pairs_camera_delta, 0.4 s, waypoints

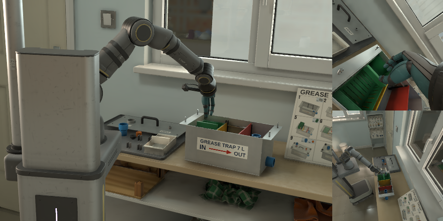R 164 13 1815, -1 95 32, 36 -29 89, 24, tips 12 21 104, 18 58 106, 4 58 105. Base. Camera 692, 3 -96 -28

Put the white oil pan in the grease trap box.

position x=+0 y=-2 z=-1 rotation rx=+0.0 ry=+0.0 rz=+0.1 grip=+1 thumb thumb_x=+0 thumb_y=+0 thumb_z=+0 index index_x=+0 index_y=+0 index_z=+0 middle middle_x=+0 middle_y=-1 middle_z=+0
